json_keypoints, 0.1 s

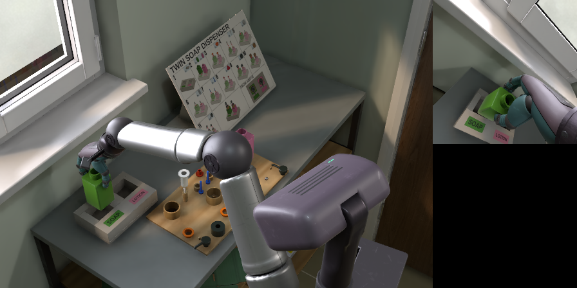R 673 -193 169, -1 0 -100, 98 -18 -1, 52, tips 15 13 124, 23 80 125, 7 80 125, -10 43 56, -22 41 51. Base. Camera -155 716 1354, 34 -66 -67, -89 -45 -1
{"arm": {"points": [673.5, -193.0, 289.2, 637.3, -186.6, 169.5, 707.9, -199.5, 169.0], "thumb": [15.4, 12.9, 124.4], "index": [23.4, 79.7, 125.5], "middle": [6.6, 79.6, 125.3], "ring": [-9.9, 42.6, 56.0], "little": [-21.7, 41.4, 51.1]}, "base": [0.0, 0.0, 0.000]}

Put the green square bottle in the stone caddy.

{"arm": {"points": [685.3, -192.6, 268.6, 656.9, -187.7, 148.7, 712.8, -198.4, 148.5], "thumb": [16.4, 31.0, 121.6], "index": [22.4, 70.4, 124.6], "middle": [6.4, 70.1, 123.5], "ring": [-10.0, 42.0, 56.2], "little": [-21.0, 40.6, 51.9]}}
